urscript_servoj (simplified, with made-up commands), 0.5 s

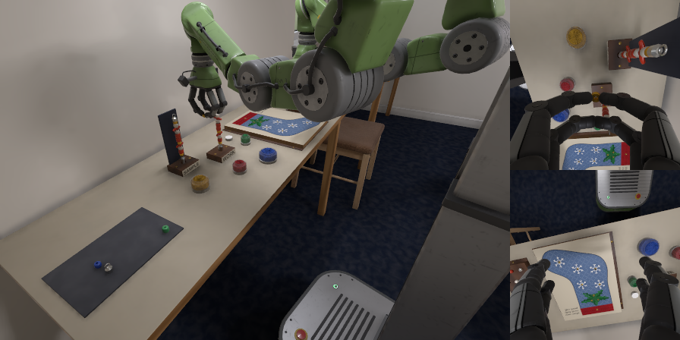R joints 8 -28 88 58 105 165 7, 451 -247 206, 0 0 -100, 0 100 0, 126, tips 18 -74 147, 18 74 147, -18 74 147, -18 -74 147. L joints -13 14 51 49 117 151 -46, 572 89 182, 0 1 -100, 100 8 0, 7, tips 18 12 130, 18 -11 131, -18 -5 130, -18 6 129. Torso joints 739. Base. Camera -62 567 495, 57 -61 -55, -74 -67 -2
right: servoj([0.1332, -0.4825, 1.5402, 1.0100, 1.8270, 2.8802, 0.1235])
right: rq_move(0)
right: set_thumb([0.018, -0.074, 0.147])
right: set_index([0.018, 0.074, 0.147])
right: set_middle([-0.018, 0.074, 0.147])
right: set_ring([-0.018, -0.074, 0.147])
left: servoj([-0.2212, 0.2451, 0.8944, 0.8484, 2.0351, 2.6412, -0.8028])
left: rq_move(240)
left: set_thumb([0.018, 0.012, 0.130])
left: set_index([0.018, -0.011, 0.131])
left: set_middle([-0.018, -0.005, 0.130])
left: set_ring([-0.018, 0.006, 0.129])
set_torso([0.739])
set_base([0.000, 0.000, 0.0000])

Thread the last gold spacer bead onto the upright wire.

right: servoj([0.1334, -0.4853, 1.5429, 1.0104, 1.8270, 2.8813, 0.1227])
left: servoj([-0.3307, 0.5289, 0.6055, 0.8088, 2.1442, 2.5184, -0.5076])
left: rq_move(255)
left: set_thumb([0.018, 0.005, 0.125])
left: set_index([0.018, 0.002, 0.123])
left: set_middle([-0.018, 0.006, 0.123])
left: set_ring([-0.018, -0.004, 0.123])
